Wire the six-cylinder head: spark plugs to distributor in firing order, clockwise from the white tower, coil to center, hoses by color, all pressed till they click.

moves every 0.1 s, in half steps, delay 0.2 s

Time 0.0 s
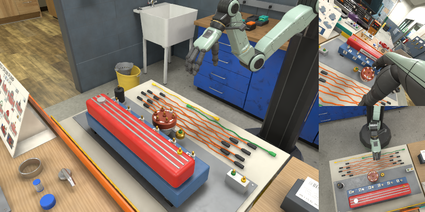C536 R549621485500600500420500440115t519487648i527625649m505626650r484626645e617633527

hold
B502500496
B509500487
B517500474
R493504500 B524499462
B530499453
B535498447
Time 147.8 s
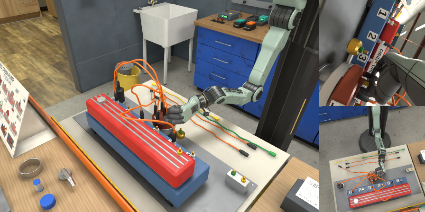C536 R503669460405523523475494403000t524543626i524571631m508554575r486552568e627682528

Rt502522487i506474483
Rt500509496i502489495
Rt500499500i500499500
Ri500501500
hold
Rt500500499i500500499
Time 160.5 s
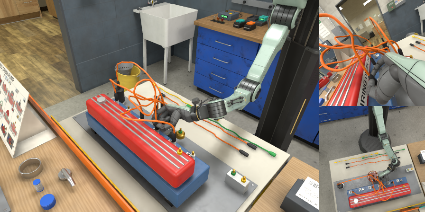C536 R494666437419544462461507592002t521541628i525570632m508554576r486552567e608659495

R494520499501510498500
R493522500501480498500
R492522502501466498500
R495518501502474497500
R497512498501502491500i506469476
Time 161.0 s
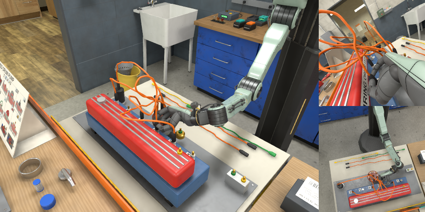C536 R494666437419544461460507591002t522541628i525570632m508554576r486552567e608659495

R499506497497520489500
R503498499498514492500
R503494502500504493500
R503494502
hold
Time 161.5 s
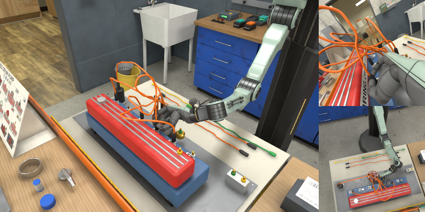C536 R494666437420548465466511593001t521542628i525570632m508554576r486552567e606656493

hold
Rt504520489i504479487
Rt501504498i501496498
Rt500499500i501500500
Ri501501500
Rt501499499
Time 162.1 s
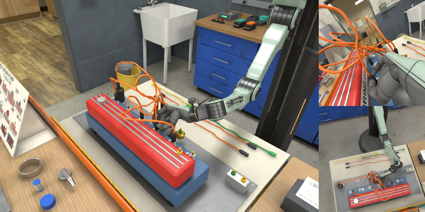C536 R494665437420549465466511593003t520541629i525571633m508554576r486552567e606656493

Ri500501499
Rt501496500i500503499
Rt501493501i498507498m500499505r500498505
Rt501494500i498506498m500500507r500497508
Rt501498500i499503499m500500507r500498509
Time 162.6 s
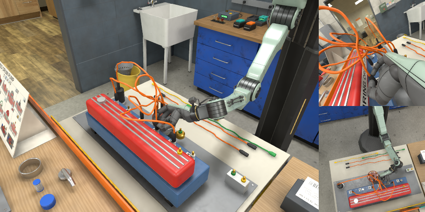C536 R494665437420549465466511593009t521537629i525575632m508554577r486551568e606656493

R503496502t501501500i500499500m500500507r500499507
R510488506t501502500m500499506r500500505
R532476509i500499500m500499505
R566460510t500501500
R594454510502496501500
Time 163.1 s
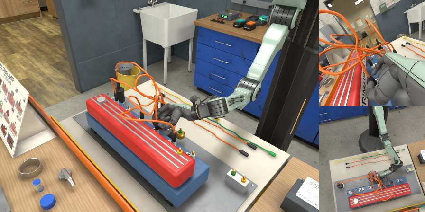C536 R499661438420549465466511593010t522535629i524577631m508553588r486549579e608658494

R603466509507486500500
R601486505514474496500
R590512501520458493500m500500501
R580532497526446492500
R574540499527440493500
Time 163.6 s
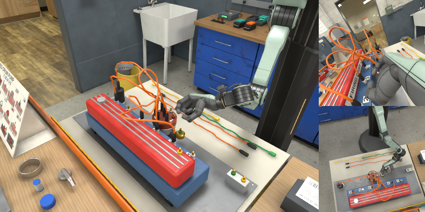C536 R526658439433557452443502582010t522536629i523577631m508553589r486549579e623671502

R577542498527438493500
R577542498527438493500
R577542498526436494500
R577542498526436494500
R579540499526438494500
